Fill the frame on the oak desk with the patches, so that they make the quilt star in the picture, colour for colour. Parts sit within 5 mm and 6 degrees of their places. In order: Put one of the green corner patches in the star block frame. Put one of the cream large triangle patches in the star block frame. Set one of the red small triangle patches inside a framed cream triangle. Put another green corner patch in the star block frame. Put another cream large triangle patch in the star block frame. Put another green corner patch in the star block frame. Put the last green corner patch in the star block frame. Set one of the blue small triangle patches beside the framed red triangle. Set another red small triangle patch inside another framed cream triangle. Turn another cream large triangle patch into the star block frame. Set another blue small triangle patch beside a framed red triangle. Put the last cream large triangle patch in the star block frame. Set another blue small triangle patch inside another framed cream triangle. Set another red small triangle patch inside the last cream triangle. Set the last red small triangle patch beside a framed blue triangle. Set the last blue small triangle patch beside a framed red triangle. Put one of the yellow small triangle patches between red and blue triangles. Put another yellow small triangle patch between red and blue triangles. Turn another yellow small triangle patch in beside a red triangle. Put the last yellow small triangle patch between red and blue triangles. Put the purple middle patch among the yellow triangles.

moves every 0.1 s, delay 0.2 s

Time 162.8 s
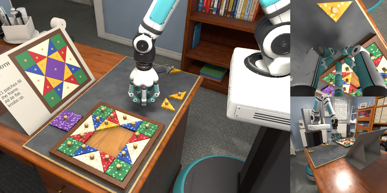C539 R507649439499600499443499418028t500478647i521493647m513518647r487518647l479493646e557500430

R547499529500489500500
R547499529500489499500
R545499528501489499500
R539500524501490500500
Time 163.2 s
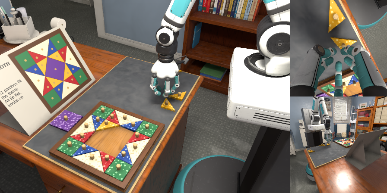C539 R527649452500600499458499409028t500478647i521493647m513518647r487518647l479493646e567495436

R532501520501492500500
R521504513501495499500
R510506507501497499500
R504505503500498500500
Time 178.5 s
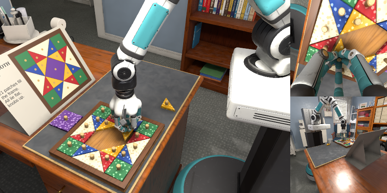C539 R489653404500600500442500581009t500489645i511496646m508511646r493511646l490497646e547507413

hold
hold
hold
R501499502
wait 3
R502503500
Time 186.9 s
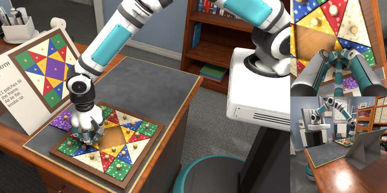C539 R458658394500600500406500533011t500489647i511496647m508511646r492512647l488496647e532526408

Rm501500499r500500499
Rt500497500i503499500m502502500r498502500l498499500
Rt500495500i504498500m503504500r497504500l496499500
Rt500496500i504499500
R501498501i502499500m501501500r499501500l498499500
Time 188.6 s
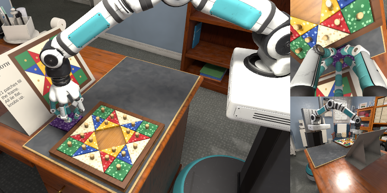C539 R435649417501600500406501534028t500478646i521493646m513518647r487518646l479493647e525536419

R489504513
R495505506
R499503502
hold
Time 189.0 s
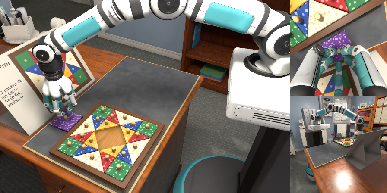C539 R427651425501600500406501534028t500478646i521493646m513518647r487518646l479493647e521547423

hold
R501508501
R501518501t500501500i499500500m499499500r500499500l502500500
R502521501t500504500i496501500m497496500r502496500l505501500
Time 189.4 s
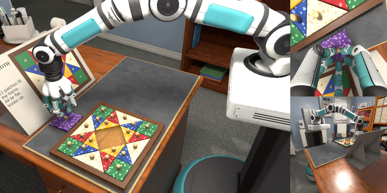C539 R427652425500600500406500534028t500478646i521493646m513518647r487518646l479493647e520548423

R501518500
R501511500t500504500i496502500m497496500r503496500l505502500
R502504501t500504500i496502500m497496500r503496500l505502500
R502500501t500504500i496502500m497496500r503496500l505502500
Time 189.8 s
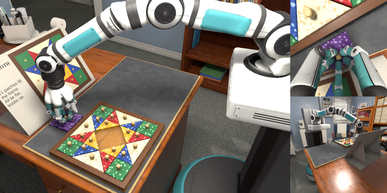C539 R427661425501600500406500534022t500482646i518494646m511515647r489515647l483494647e519553423

Rt500504500i495501500m497495500r503496500l505502500
Rt500504501i495501500m496495500r503496500l506502500
Rt500504500i495501500m499499499r503496500l501500499
R501498500t500502499i496501498m496496497r503497498l505502497
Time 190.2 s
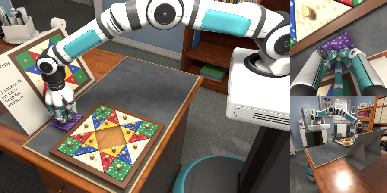C539 R427662425500600500406500534013t500486646i514495647m509511648r491511647l487496647e519554423

R501493500t500507495i490504493m492490492r507491493l512504492
R502485500t500511492i484506488m489484488r511486488l519506488
R508473497t500512492i483506488m488484487r511485487l520506487
R514465493500498500500m488484488r510485488l519506488
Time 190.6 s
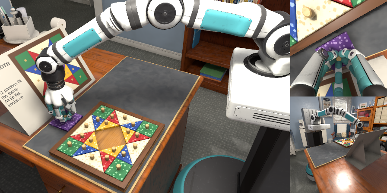C539 R427660425500600500406500534010t500487646i512496646m508510647r493510647l488496647e519553423

R523469488500492500500r510486489
R532480484500485500500
R536490482500483500500
R536495481500482500500
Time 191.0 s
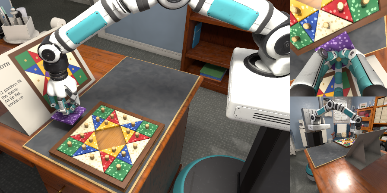C539 R434648421500600500403500526009t500488646i512496646m508510646r493510646l489496647e524539422

R536498481500482499500
R537498481500482499500
R537498481500482499500
R537499481499483500500
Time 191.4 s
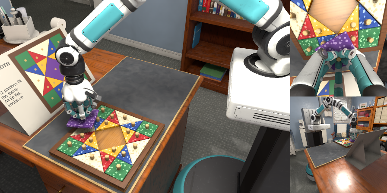C539 R450646412500600501400500499009t500488646i512496646m508510646r493510646l489496647e532524418

R536501482499483500500
R534503482500483499500
R528509485500486499500
R520514490500491500500
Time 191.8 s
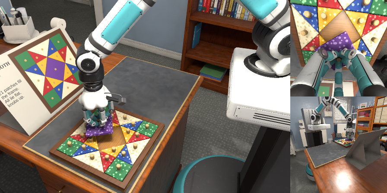C539 R466647403500600500404500472009t500488646i512496646m508510646r493510646l489496647e539515414

R511514496500495500500
R505511499
R502505500
hold
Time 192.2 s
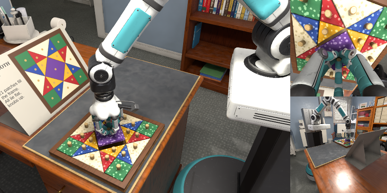C539 R473653399500600501408500460009t500488646i512496646m508510646r493510646l489496647e541514411

Rm489485489l518507488
hold
R501500501
R500504501500501500500
R500508502500502500500
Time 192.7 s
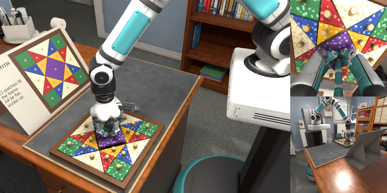C539 R473654399500600500408500460009t500488646i512496646m508510647r493510646l489496647e540515411

R501508502
R502506501t500508495i488504492m491489492r508489492l514505491
R502504500t500503499i496502498m497496498r503496498l505502498
R502502500t500499500i501500500m500501500r500501500l499500500
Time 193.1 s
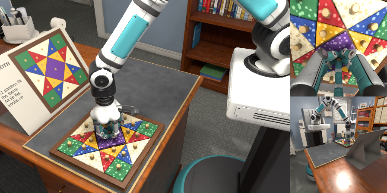C539 R473657400500600500408500462009t500488646i512496646m508510647r493510646l489496647e538516411

R501501500
Rt500499499m500501499r499501499
Ri501500499m501501499l499500499
Rt500497500i503499500m502502500r498502500l497499500
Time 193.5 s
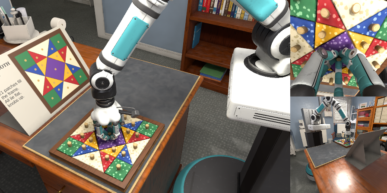C539 R473658399500600500408500462012t500486646i514495646m509511647r492511647l487496647e538517410

Rt500497500i503499500m502502500r498503500l497499500
Rr499502500
Rm501502500l497499500
Rt500501500r500501500
R502493501t500501500
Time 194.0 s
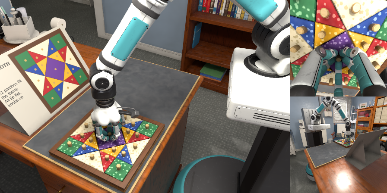C539 R473659399500600500408500462018t500483646i516494646m510513646r490513646l485495647e538517410

R502485501t500498501i502499500m501502500r498502501l497499500
R505473501t500493501i506498500m503505500r496505501l495498500
R510462502t500490501i509497500m505507500r494508500l492497500
R518457503t500488500i511497500m507509500r493510500l490497500
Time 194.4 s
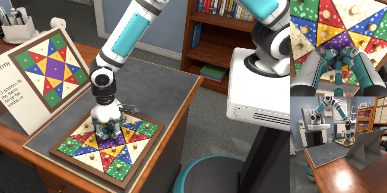C539 R474654400500600500408500462020t500483646i517494646m511515646r489515646l482494647e539516411

R525458505t500488500i512496500m507510500r493510500l488496500
R532463506t500488500i512496500m507510500r493510500l488496500
R536468507t500488500i512496500m507510500r493510500l488496500
R534476506t500489500i512496500m507510500r493510500l488496500
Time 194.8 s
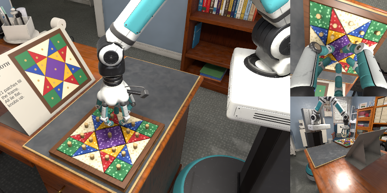C539 R482636401499600500408500462046t500469646i529490646m518525646r482525646l471490646e552503413

R529483505t500492500
R520490504
R512494503r498502500
R507497502m501501500l499500500
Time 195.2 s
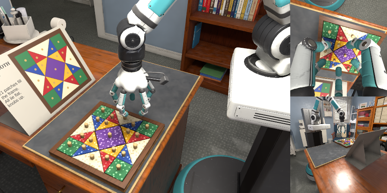C539 R496627403500600500408500462071t500456647i541486646m525535646r475535646l459486647e567494415

hold
Ri500500501
hold
hold
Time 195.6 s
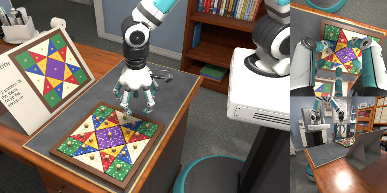C539 R498626404500600500408500462073t500455647i543486646m526536646r474536646l457486647e570492416

hold
hold
hold
hold
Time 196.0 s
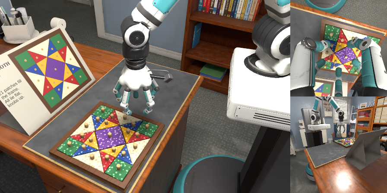C539 R498626404500600500408500462074t500455647i543486647m526536646r473536646l457486647e570493416

hold
hold
hold
hold
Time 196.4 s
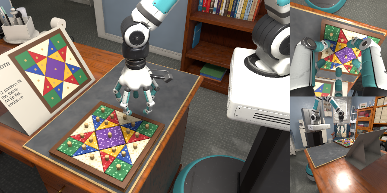C539 R498626404500600500408500462074t500455647i543486647m526536646r473536646l457486647e570493416

done
